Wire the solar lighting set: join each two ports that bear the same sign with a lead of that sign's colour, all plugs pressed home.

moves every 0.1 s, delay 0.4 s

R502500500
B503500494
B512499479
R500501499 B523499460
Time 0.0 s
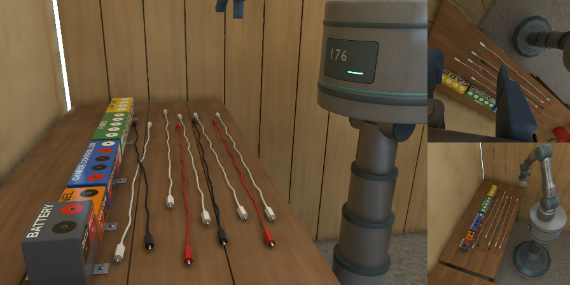C519 R518511563501600500552499415090e562372525

B531498446
B533497441
B530497446
B522499460
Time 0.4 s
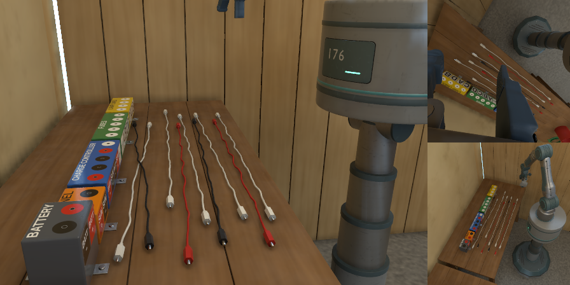C519 R519511565501600500549499413090e561372526

B511500480
hold
hold
hold
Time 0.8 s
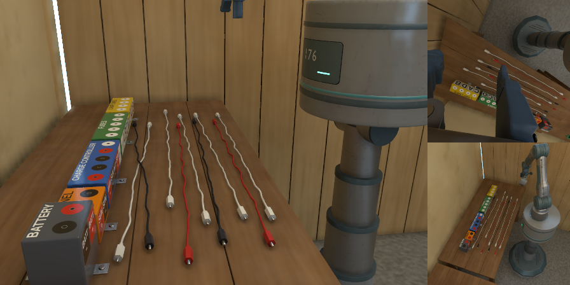C519 R519511573501600499535499406090e555372528

hold
hold
R502500499
hold
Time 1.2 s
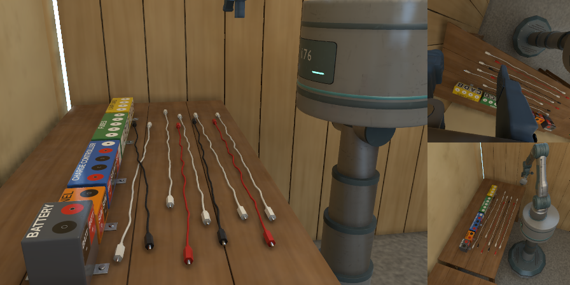C519 R520511574501600499533499405090e554372528

Re503503496
R501500499e504505494
R501500499e505507493
Re506506493
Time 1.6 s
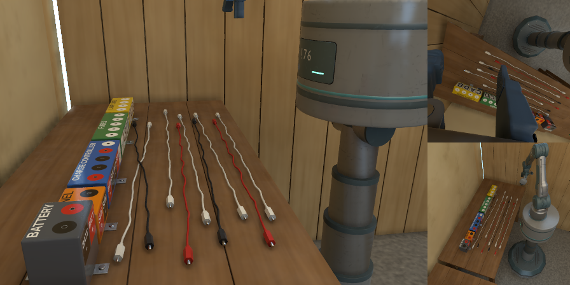C519 R520511574501600499533499406090e554372528

Re506508492
Re507510491
Re508511490
Re509512489
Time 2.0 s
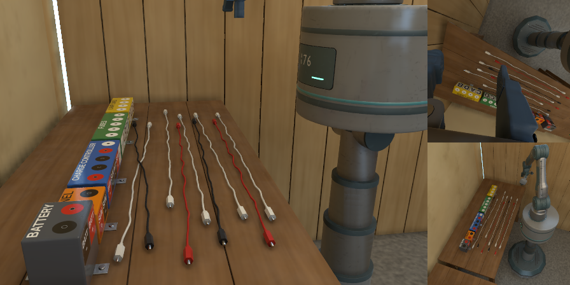C519 R520511574501600500533499406090e555373526

Re509513489
R501499499e509514488
Re509515489
Re508515489
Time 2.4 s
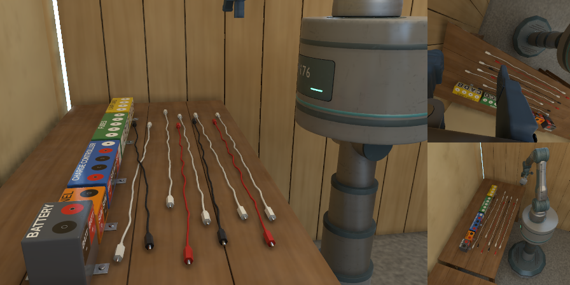C519 R520511574501600500533499406090e558377523

Re508516490
Re508516490
R502501499e508517490
Re508517490
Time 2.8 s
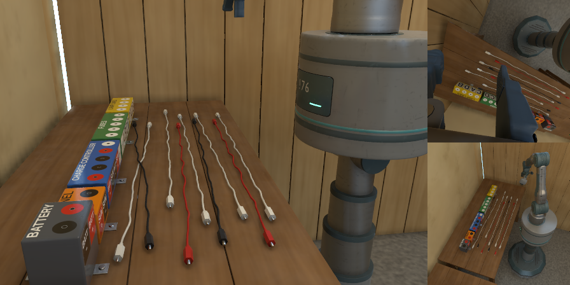C519 R520511574501600500533499406090e562383518

Re507518491
Re507518491
Re507518491
Re506518492
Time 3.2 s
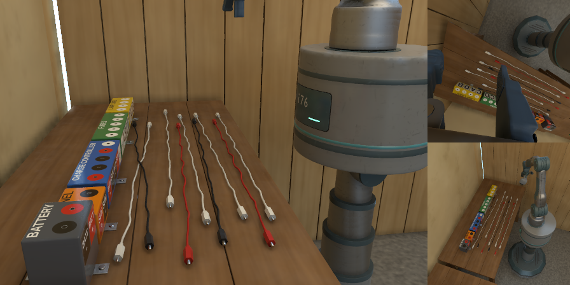C519 R520511574501600500533499406090e565390514

Re506517493
Re505515494
Re504512495
R502502499e503510497
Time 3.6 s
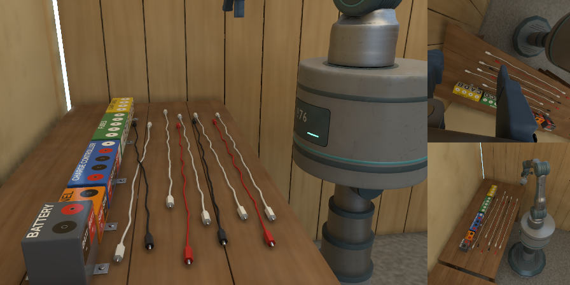C519 R520511574501600500533499405090e568397510

Re502508498
hold
Re501504499
hold
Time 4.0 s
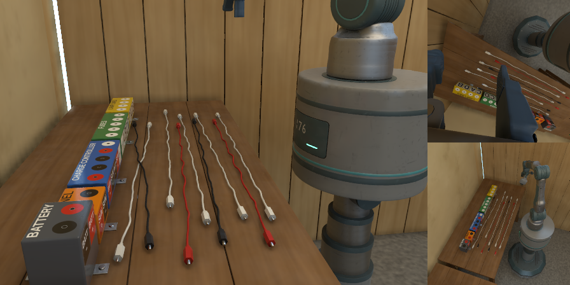C519 R520511574501600500533499405090e570403507

hold
hold
hold
R486501487503494500470
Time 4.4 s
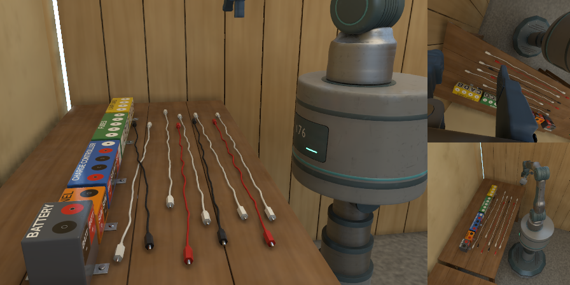C519 R520511574501600500533499405090e571405506

R471501473505488499500
R459501461508482499500
R457501457509479499500
R457502454510476499500
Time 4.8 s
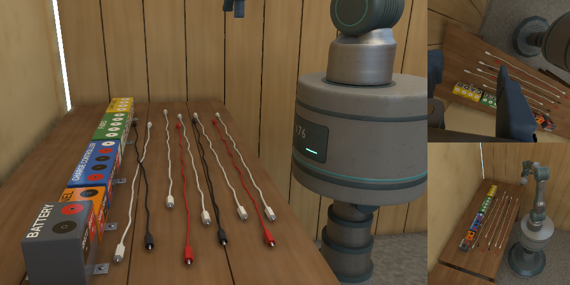C519 R520511574501600500533499406090e571406506

R458502451510476499500
R460503449510476500500
R462503447510475500500
R466504445510475499500
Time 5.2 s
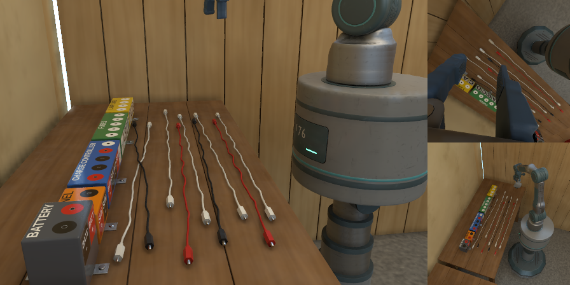C519 R503511559501599512557509418060e569405499

R469505443509475499500
R473506441509475500500
R477506440509475500500
R482507438509475500500
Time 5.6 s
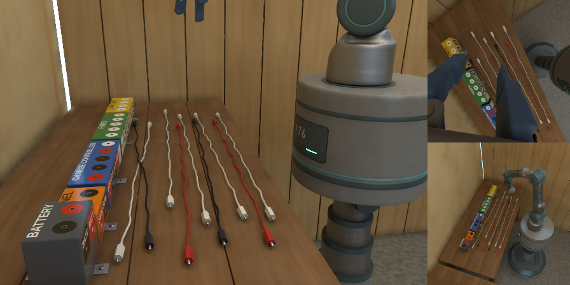C519 R487512538496596527581519445060e567404492

R486508437509475499500
R491509435510475499500
R496510435510475499500
R501510435509474500500
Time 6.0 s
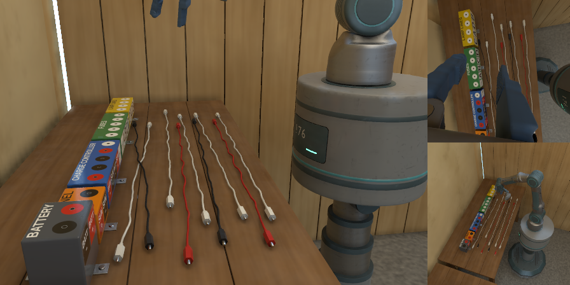C519 R476514514486592537595523479060e565404485

R505510436509474500500
R510510436509475500500
R513511436509475499500
R518512438509475499500
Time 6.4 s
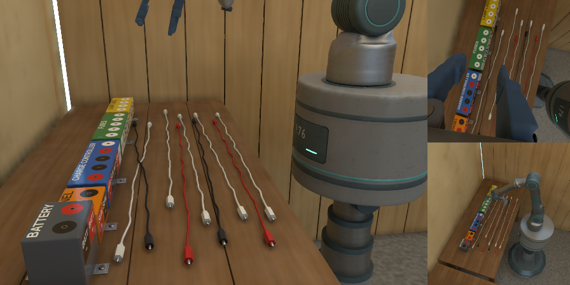C519 R472517488473586543596522517060e563405478

R521513439510475500500
R524513440509475500500
R526512441509475500500
R529512443509475500500
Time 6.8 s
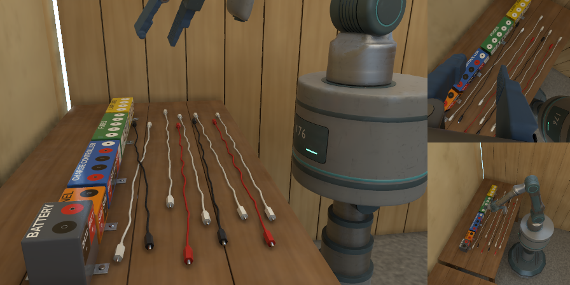C519 R476521461458580542584517552060e564405470

R531512446509477501500
R528511455507481501500
R522509467504486500500
R512506483502493499500
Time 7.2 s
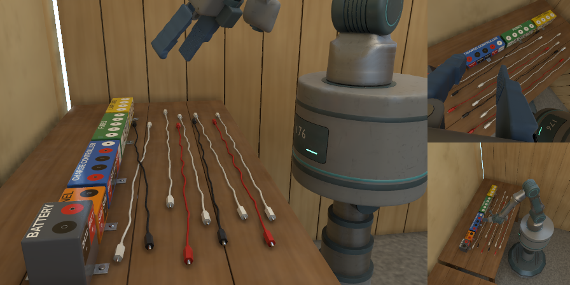C519 R486525437443574535560508580060e566407460

hold
R500501501
hold
hold
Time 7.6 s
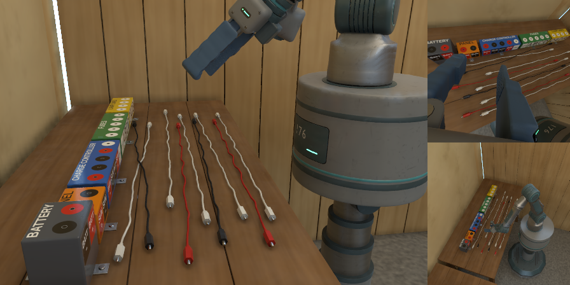C519 R496529419435571527538500592060e569409451

hold
R501501502
R501501503
hold
hold
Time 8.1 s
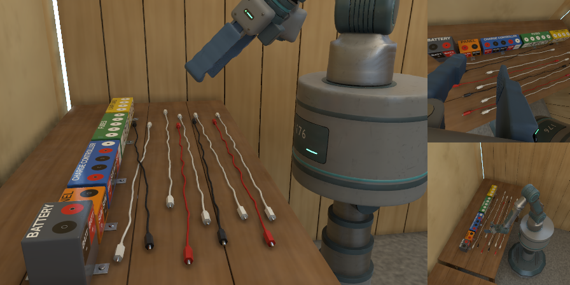C519 R496529419435571527538500592060e569409450

hold
R492513490497507497460
R483526478494516493460
R476538468491523489460
R475542465489526488479
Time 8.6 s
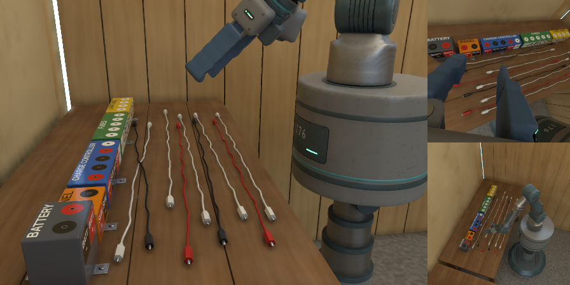C519 R496529419435571527538500592060e569409451

R475544465488528487500
R475546465488529486500
R476547465487529486500
R477548466486528486500
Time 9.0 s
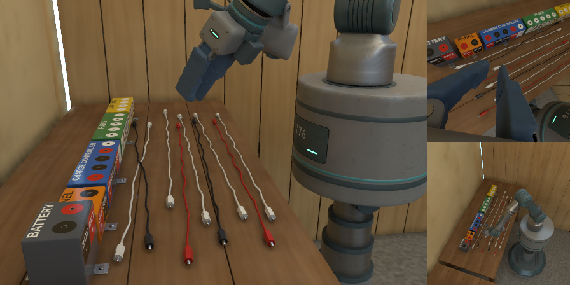C519 R489540409451580534559502580020e559416440

R479550468486528486500
R482551471487527487500
R487546478489522489500
R493536487492516492500
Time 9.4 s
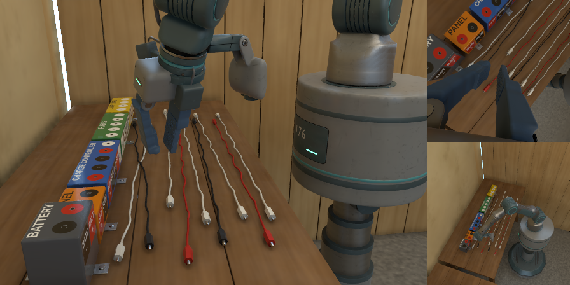C519 R479559394483592535587498549018e540434426

R498520496495508496500
R501507500
R501500501
R501500501
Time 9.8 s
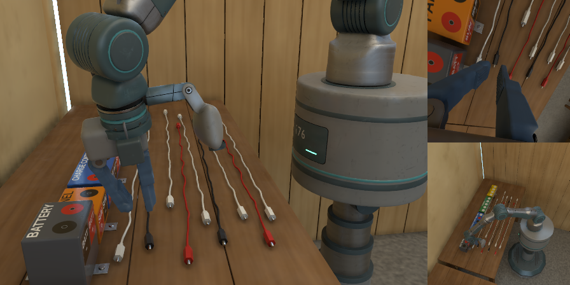C519 R472578383510597522597486517018e523456421

R501503503
R502513515500496497500
R503524528501491494500
R503529529501492494500
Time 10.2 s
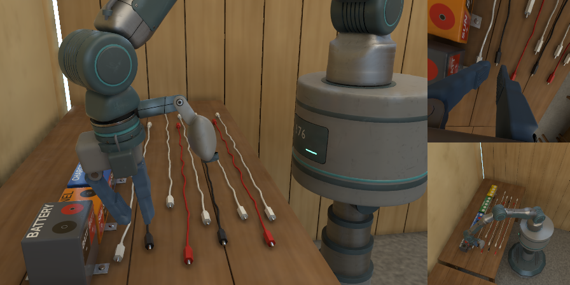C519 R472582383513597519598484513018e520461421

R503526521501495497500
R503520511
R502515505
R501511501
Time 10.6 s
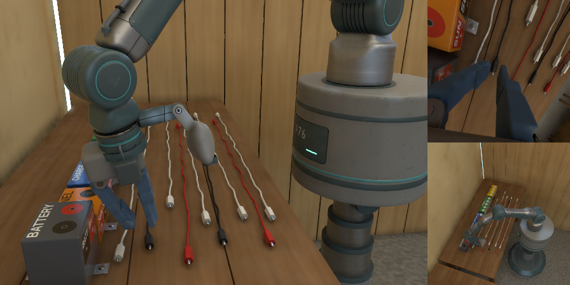C519 R473588390517596521596479521018e518463422

R501509501
R501506501
hold
hold
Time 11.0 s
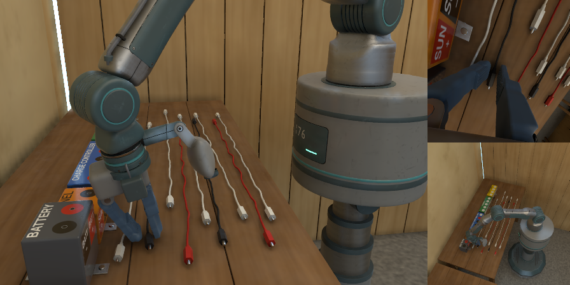C519 R473596393518596522595477523018e515467422

R504503502
R508502503
R513502504500500498500
R516502504501500496500
R509502503501500495500
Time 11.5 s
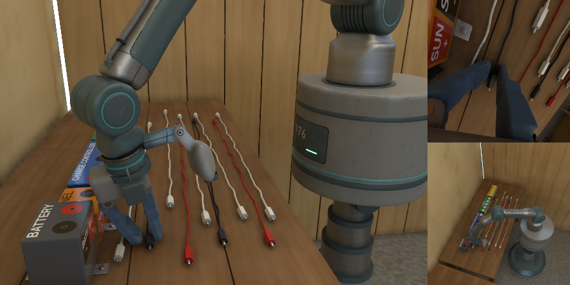C519 R474597393518596521595477523018e515469422

R500502501501500495500
R494503500501500496500
R493505500501500498482
R494506500
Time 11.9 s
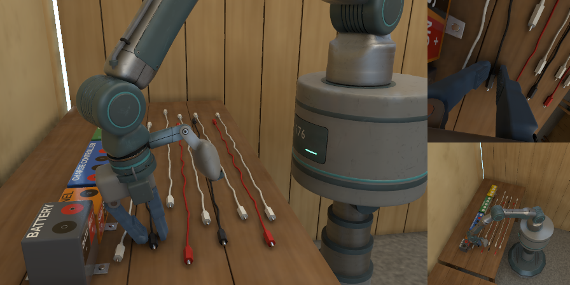C519 R477597394519596521594476523018e515467422

R495507500
hold
hold
hold
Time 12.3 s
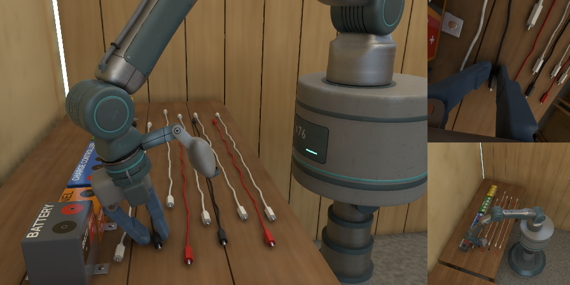C519 R476597394526594523592469523016e514471422

hold
R499499501
R503489499
R519474489
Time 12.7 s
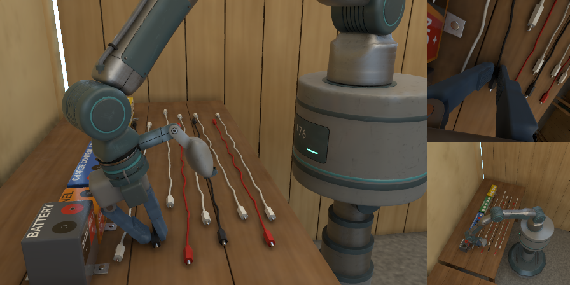C519 R476597393526594523592469523011e513472422

R533462476
R538461466
R535467463
R527473464
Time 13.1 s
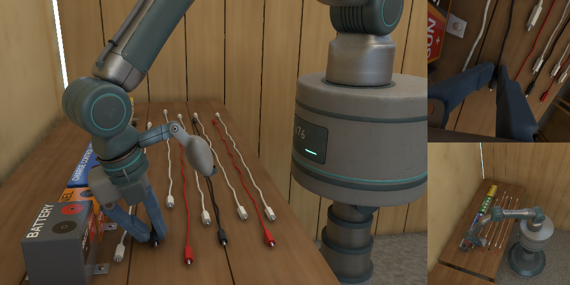C519 R476594393525594523593470522011e514470422

R519476468500500501500
R507476484502495507500
R496474502506489513500
R487474517510484519500
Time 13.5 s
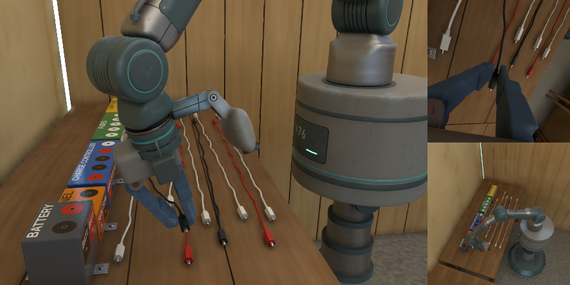C519 R491580379524594523593471522011e525459417

R480475524513482523500
R476478527514481525500
R474480529514480525500
R473484529514479525500
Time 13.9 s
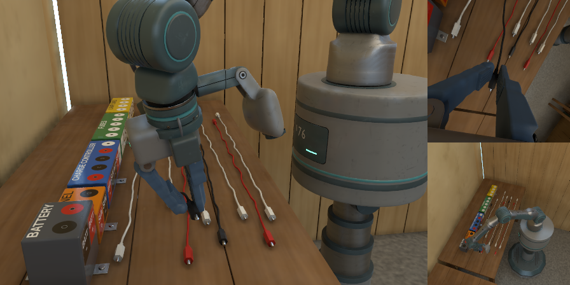C519 R492569374510595530593481530011e533453414

R472486529514479525500
R471488530514479525500
R470489529513479525500
R470492529513479525500
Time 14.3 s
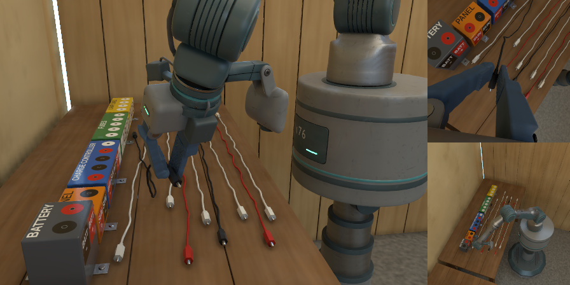C519 R482561385468584543584504554011e542444415

R469495528513478524500
R468499526513478524500
R467502523513478524500
R467507520512477524500
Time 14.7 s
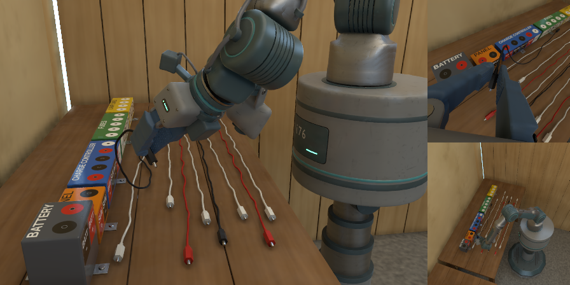C519 R470555396430559541560518578011e546440415

R467511516511476524500
R468516512510476524500
R470519507509477523500
R476520503508480520500
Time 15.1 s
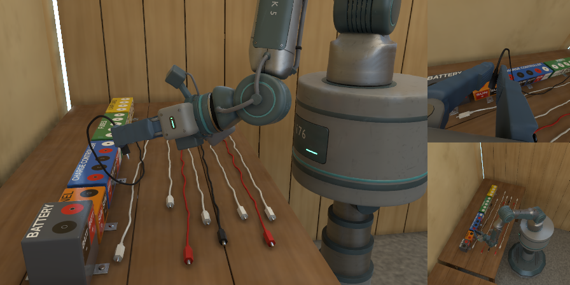C519 R457555405406526522527517595011e538447414

R483518501506484515500
R492511501503491509500
R497505502
hold
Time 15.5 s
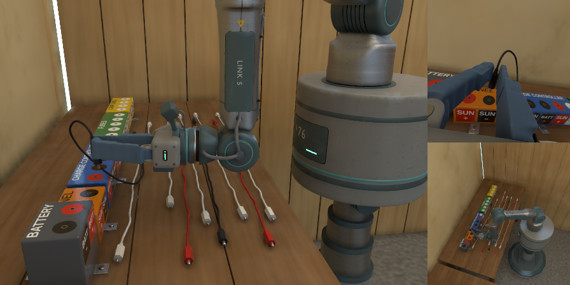C519 R444561408401494492491507599011e518468418

R500501501500500500500
hold
R501502502
R501506501
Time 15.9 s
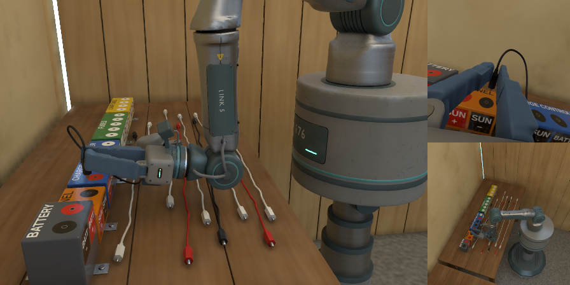C519 R441564407403484480479502598011e509481423

R501509500
R501507500
R501503501
hold
hold
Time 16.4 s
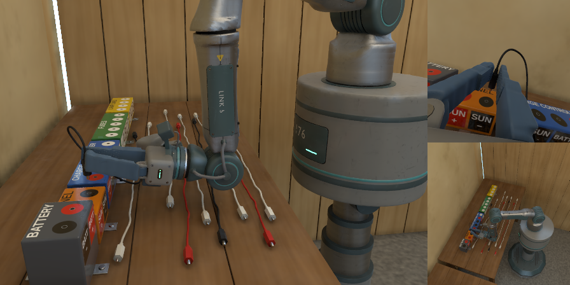C519 R441565407403484480479502598011e508482424

hold
R500505501
R500510500
R500512500
R501511501
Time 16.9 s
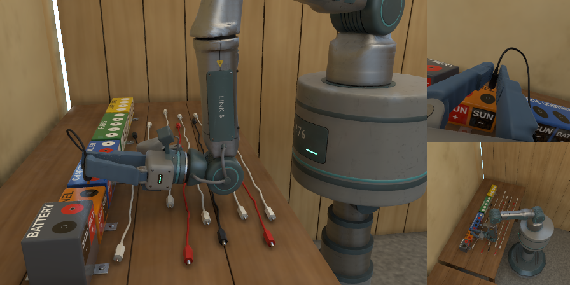C519 R441567407403484480479502598011e508484423

R501510502
R500509501
R501509502500500499500
R502512502501500498500
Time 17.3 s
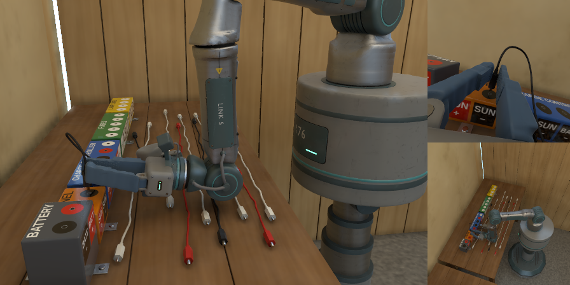C519 R440570407403484480480502598011e508487423

R502514502501500497500
R502516502
R502513502501500497500
hold
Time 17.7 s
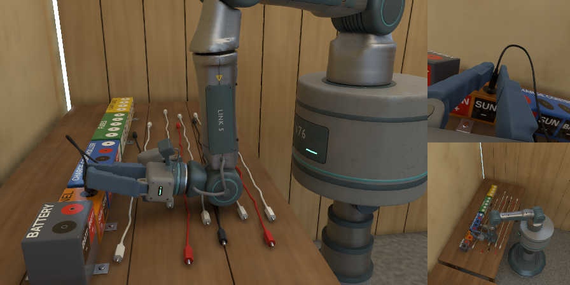C519 R440573407403483480479502598011e507490423

hold
R501508502501500498500
R501505501501500499510
R501504501501500499509
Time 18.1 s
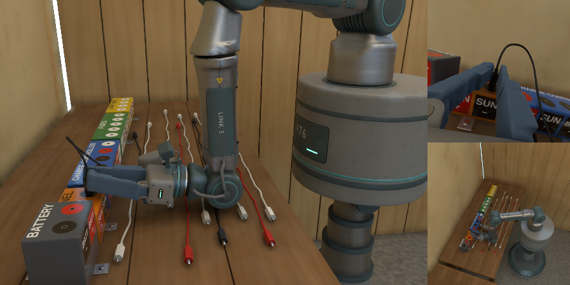C519 R440574407403484480479502598011e507491422

hold
R501499501
R503498502
R513497504501500497500
R523497507501501492497
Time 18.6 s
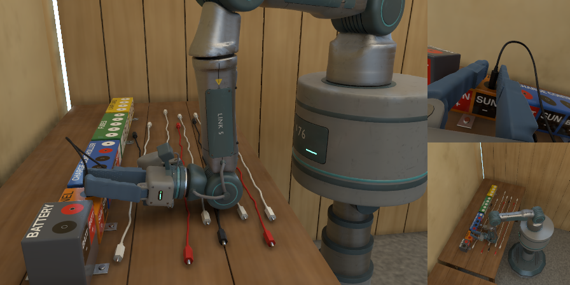C519 R440575407403485480479502598021e507492422

R531495513498509490500
R533494519495518491500
R532492528490526492500
R528489538486530493500
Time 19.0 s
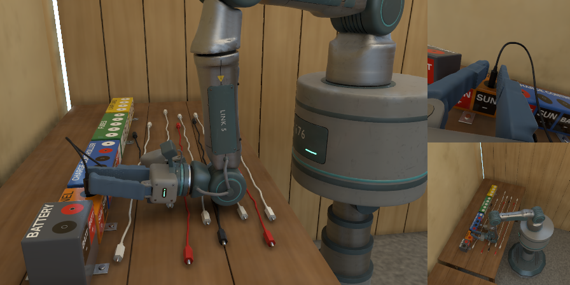C519 R443574408403488480480501598017e508490422

R522488545482532496500
R516488547480532499500
R509490546478532502500
R506490545477531504500
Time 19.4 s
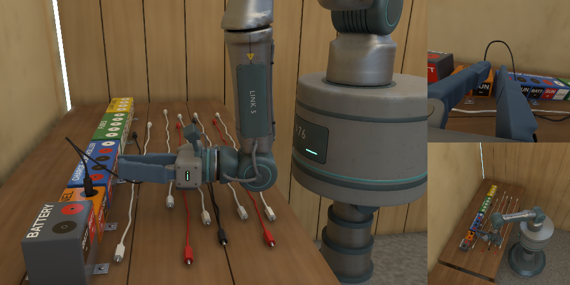C519 R456571417400500506506512599017e519479413

R503492545477530505500
R502493544478530507500
R500494543478530508500
R499494541478529509500
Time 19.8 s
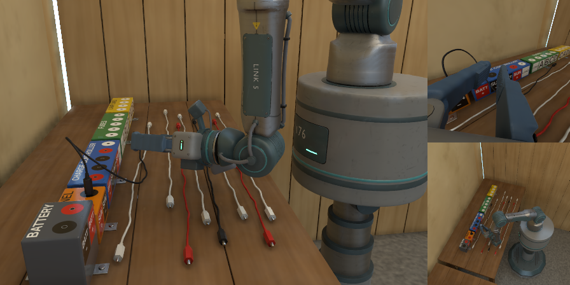C519 R461566435412509546546537581017e525468411

R498495540479528509500
R498497540479528509500
R497498539479529509500
R496498538479529509500
